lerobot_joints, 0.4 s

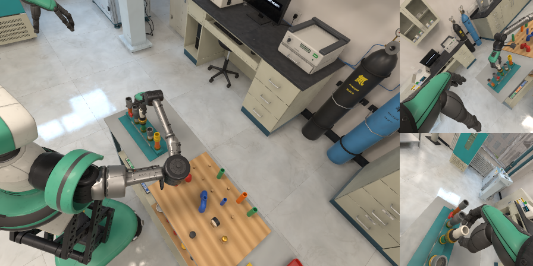R joints 74 63 -66 106 90 -62 -10, 497 -186 218, 0 2 -100, 65 76 1, 26, tips 15 26 124, 24 67 125, 6 66 125, -10 42 56, -22 41 51. L joints 103 23 -33 72 80 -114 -3, 480 133 565, 0 0 -100, -62 78 0, 96, tips 15 12 123, 21 -106 124, 4 -106 125, -13 -107 122, -28 -104 102. Torso joints 332. Base. Camera -155 -541 1111, 57 4 -82, 27 -95 15
{"right_j1.pos": 73.6, "right_j2.pos": 62.8, "right_j3.pos": -66.0, "right_j4.pos": 106.0, "right_j5.pos": 90.1, "right_j6.pos": -61.8, "right_j7.pos": -9.5, "right_grip.pos": 27, "right_thumb_x.pos": 14.9, "right_thumb_y.pos": 25.6, "right_thumb_z.pos": 124.4, "right_index_x.pos": 23.8, "right_index_y.pos": 66.9, "right_index_z.pos": 125.4, "right_middle_x.pos": 6.4, "right_middle_y.pos": 65.9, "right_middle_z.pos": 125.3, "right_ring_x.pos": -10.4, "right_ring_y.pos": 42.1, "right_ring_z.pos": 56.1, "right_little_x.pos": -22.0, "right_little_y.pos": 41.4, "right_little_z.pos": 51.0, "left_j1.pos": 102.9, "left_j2.pos": 23.4, "left_j3.pos": -32.9, "left_j4.pos": 71.5, "left_j5.pos": 80.2, "left_j6.pos": -113.8, "left_j7.pos": -3.4, "left_grip.pos": 100, "left_thumb_x.pos": 15.1, "left_thumb_y.pos": 12.0, "left_thumb_z.pos": 123.1, "left_index_x.pos": 21.1, "left_index_y.pos": -105.7, "left_index_z.pos": 124.2, "left_middle_x.pos": 4.0, "left_middle_y.pos": -106.2, "left_middle_z.pos": 125.3, "left_ring_x.pos": -12.5, "left_ring_y.pos": -106.9, "left_ring_z.pos": 121.5, "left_little_x.pos": -28.1, "left_little_y.pos": -104.4, "left_little_z.pos": 102.2, "t1.pos": 331.7, "forward.pos": 0.0, "left.pos": 0.0, "turn_left.pos": 0.0}

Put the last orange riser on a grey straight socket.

{"right_j1.pos": 77.4, "right_j2.pos": 66.4, "right_j3.pos": -61.8, "right_j4.pos": 107.3, "right_j5.pos": 93.9, "right_j6.pos": -68.2, "right_j7.pos": -8.3, "right_grip.pos": 37, "right_thumb_x.pos": 14.8, "right_thumb_y.pos": 20.6, "right_thumb_z.pos": 124.4, "right_index_x.pos": 23.8, "right_index_y.pos": 72.6, "right_index_z.pos": 125.4, "right_middle_x.pos": 6.4, "right_middle_y.pos": 72.7, "right_middle_z.pos": 125.4, "right_ring_x.pos": -10.1, "right_ring_y.pos": 39.9, "right_ring_z.pos": 62.1, "right_little_x.pos": -20.9, "right_little_y.pos": 38.2, "right_little_z.pos": 56.7, "left_j1.pos": 103.0, "left_j2.pos": 23.3, "left_j3.pos": -32.9, "left_j4.pos": 71.6, "left_j5.pos": 80.2, "left_j6.pos": -113.8, "left_j7.pos": -3.3, "left_grip.pos": 100, "left_thumb_x.pos": 15.1, "left_thumb_y.pos": 12.0, "left_thumb_z.pos": 123.1, "left_index_x.pos": 21.1, "left_index_y.pos": -105.7, "left_index_z.pos": 124.2, "left_middle_x.pos": 4.0, "left_middle_y.pos": -106.2, "left_middle_z.pos": 125.3, "left_ring_x.pos": -12.5, "left_ring_y.pos": -106.9, "left_ring_z.pos": 121.5, "left_little_x.pos": -28.1, "left_little_y.pos": -104.4, "left_little_z.pos": 102.2, "t1.pos": 331.7, "forward.pos": 0.0, "left.pos": 0.0, "turn_left.pos": 0.0}
